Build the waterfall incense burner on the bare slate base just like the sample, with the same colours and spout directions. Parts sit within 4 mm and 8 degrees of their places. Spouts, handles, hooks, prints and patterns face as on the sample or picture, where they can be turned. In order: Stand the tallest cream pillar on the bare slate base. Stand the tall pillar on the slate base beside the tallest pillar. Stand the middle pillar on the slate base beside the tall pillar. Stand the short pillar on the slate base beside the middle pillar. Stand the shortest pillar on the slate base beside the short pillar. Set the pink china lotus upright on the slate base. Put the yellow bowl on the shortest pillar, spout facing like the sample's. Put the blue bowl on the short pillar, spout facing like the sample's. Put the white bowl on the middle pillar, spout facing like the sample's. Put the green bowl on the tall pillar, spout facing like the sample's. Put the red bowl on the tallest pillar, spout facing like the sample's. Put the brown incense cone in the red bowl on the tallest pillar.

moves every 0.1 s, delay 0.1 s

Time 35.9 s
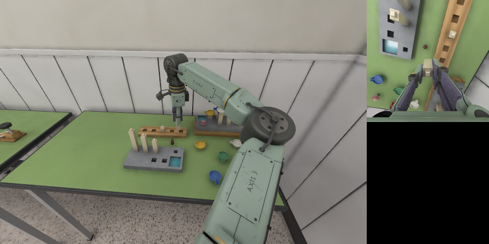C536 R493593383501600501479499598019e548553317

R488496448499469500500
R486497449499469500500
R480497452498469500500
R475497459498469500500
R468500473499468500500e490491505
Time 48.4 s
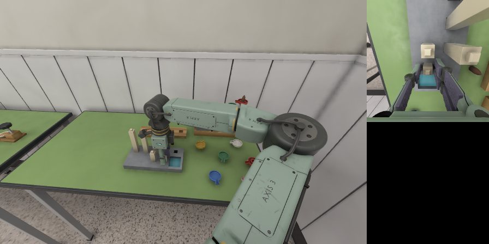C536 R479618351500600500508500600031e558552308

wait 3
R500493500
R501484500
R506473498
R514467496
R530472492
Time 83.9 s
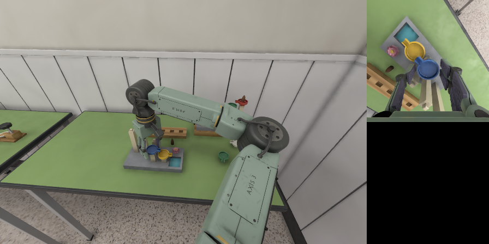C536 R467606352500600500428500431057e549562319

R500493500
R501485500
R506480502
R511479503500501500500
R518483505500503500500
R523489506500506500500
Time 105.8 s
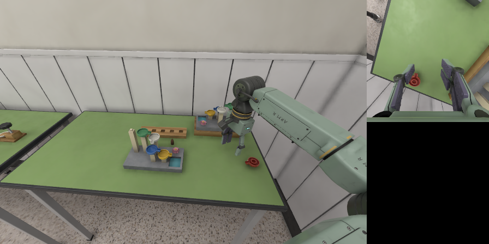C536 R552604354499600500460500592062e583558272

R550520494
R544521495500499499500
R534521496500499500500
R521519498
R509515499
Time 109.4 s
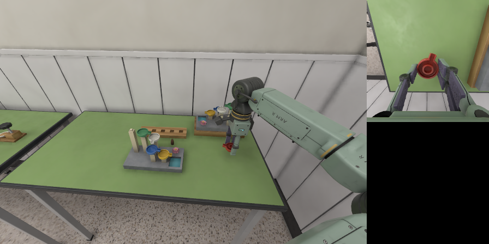C536 R546603354501600500516500599046e582555271

R447485506500545500500
R447485507501545500500e482481525
R446486506501545500500e481487528
R445486506501546501500e480492531
R446485506500546501500e478492531
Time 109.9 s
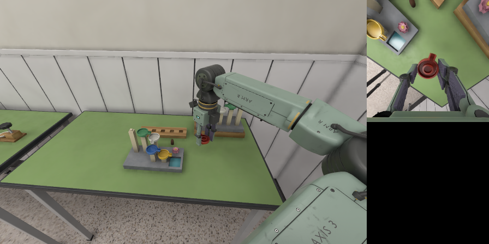C536 R517595357501600500583499556046e572544284

R446485507500547501500e476496534
R447486507500546500500e473496533
R446486506501545500500e470495532
R446485506501545500500e468497532
R447485506500546500500e465496531
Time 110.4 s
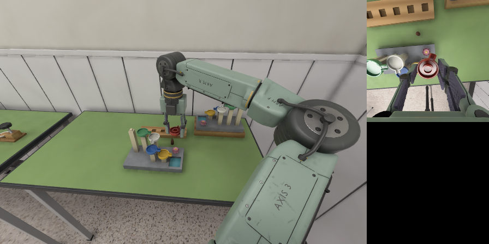C536 R488587360501600500597499476046e558541302

R446487507500546500500e462497530
R446487506501545500500e460494525
R447489506501542500500e459497524
R448491506501538501500e458496520
R452496505500530501500e461494515
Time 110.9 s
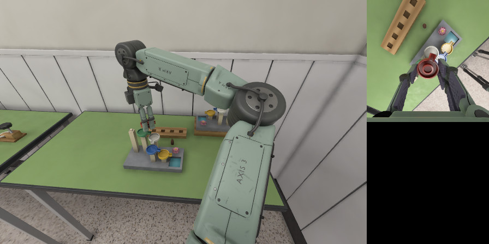C536 R460580364501600499550499413046e537539317

R461500504501522500500e467494510
R476505503501513500500
R488510502500506501500
R497508501500502501500
hold
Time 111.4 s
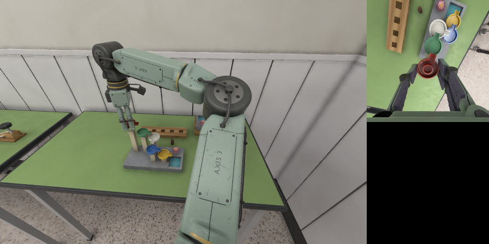C536 R445582365500600500523499403046e523537322

hold
hold
hold
R500502500
R499503500500501500500
R500505500
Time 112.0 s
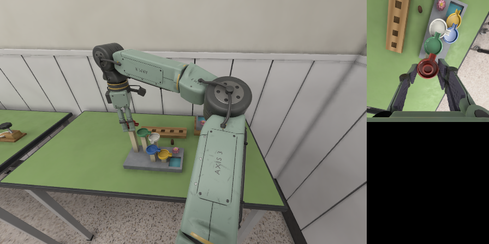C536 R445583365500600500523500403046e523537323

R500505500
R500505500
R500505500
R500505500
R500504500
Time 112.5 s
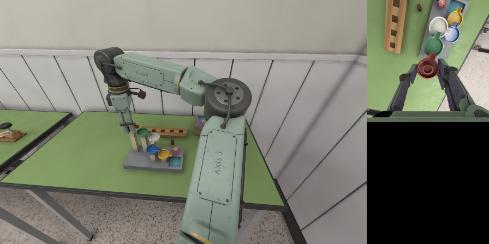C536 R445586365500600500522500402046e524538323

R500502500
hold
hold
R500500500500500500511
hold
hold
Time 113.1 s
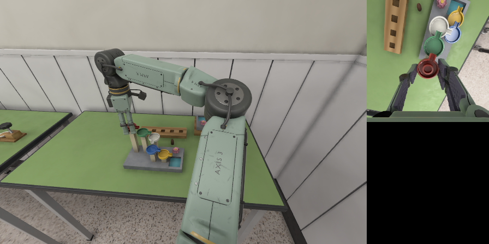C536 R445586365500600500522500402048e524539323

hold
hold
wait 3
R500494500
R501486500
R505478502
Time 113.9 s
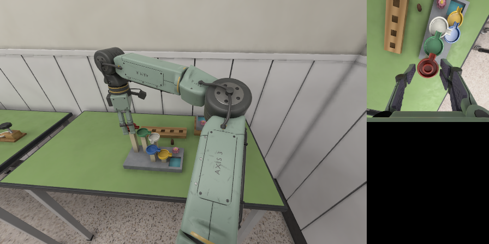C536 R445585365500600500522500402057e524538323

R512475505
R524483510
R535494515500499500475
R543506519
R545514520500499500500
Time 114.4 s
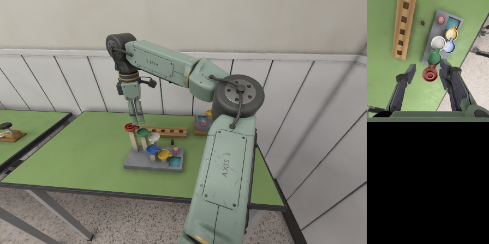C536 R457577370500600500523500403053e528536320

R544520519500499500500
R543524518500498500500
R539531516
R532537514500499499500
R524544511500499499500
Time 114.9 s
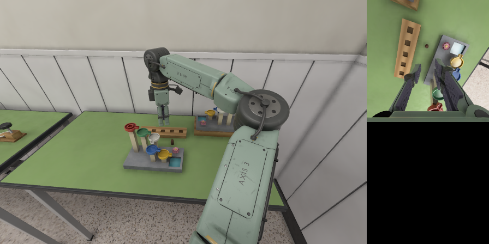C536 R479590380500600500525500403032e541543317

R516546507e515525501
R510541504500499500500
R505534502500498500500
R502524501
R500517500
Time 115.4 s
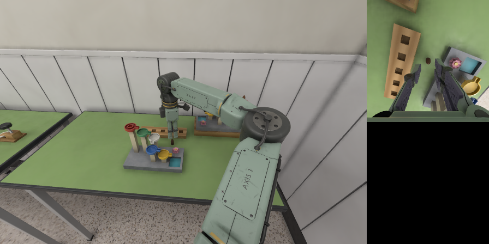C536 R486611383500600499527499404032e548554318

R500508500
hold
hold
R499504499
R499509499
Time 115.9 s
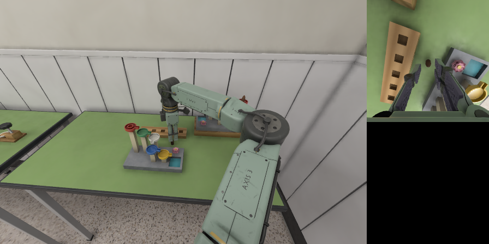C536 R485614383500600500527500404032e548556318

R499513499
R499514499
R499514499
R499512500
R500508500
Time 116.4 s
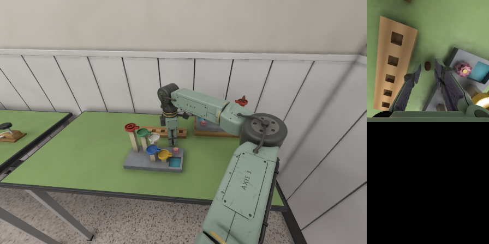C536 R485621382500600499527499404032e549559318

R500505500
R500503500
hold
hold
R500500500501500500478
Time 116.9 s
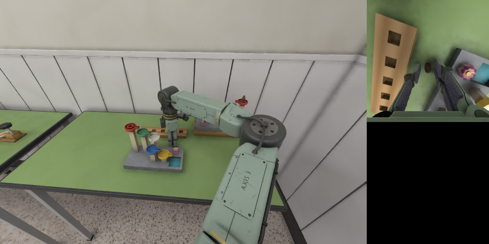C536 R485623382500600500527500404032e549560319

hold
hold
hold
hold
hold
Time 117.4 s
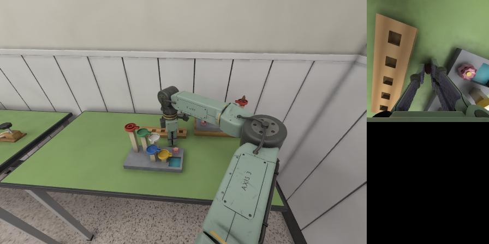C536 R485623382500600500527500404013e549560318

hold
R500500500500500500497
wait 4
R500493500
R500484500
R499472499
R498463499
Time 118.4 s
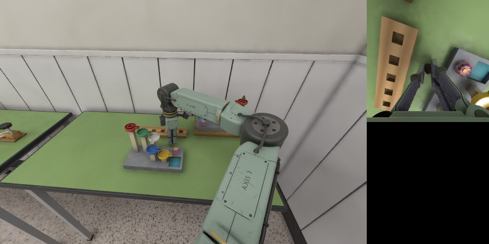C536 R485619382500600500527500404013e549558318

R495456498
R491451497
R486452494
R481452492
R473457488
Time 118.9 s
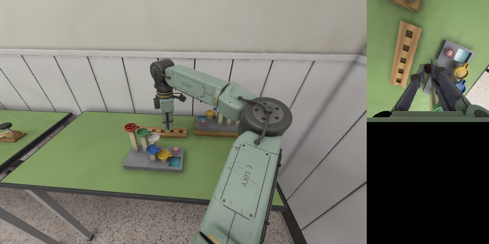C536 R480594380500600501527501404013e545547317

R467466486499501500500e478485505
R460473484e475488507
R456478482
R457482481
R459486482
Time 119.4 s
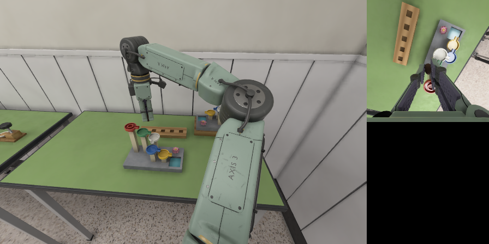C536 R460578372500600500527500404013e532538319

R464493485
R471501488
R483507493
R493510497
R499507500
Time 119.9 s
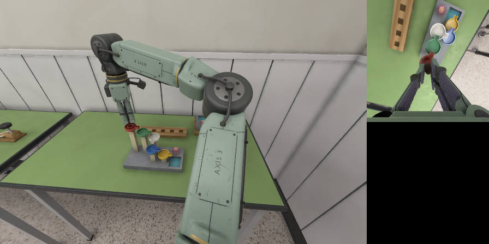C536 R446576365500600500527500404013e522535321

hold
hold
R500500500
R500502500499500501500
R499504500
R500505500499500501500
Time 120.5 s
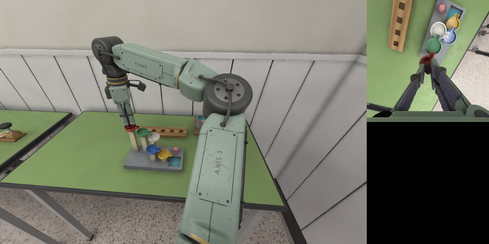C536 R446579365500600499527499404013e523536322

R500505500
R500505500
R500505500
R500505500
R500505501
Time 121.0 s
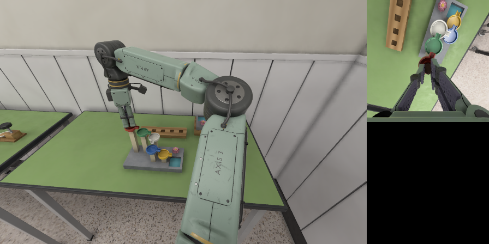C536 R445581365499600498527499404013e523537322

hold
R500501500
hold
hold
R500500500500500500514
hold
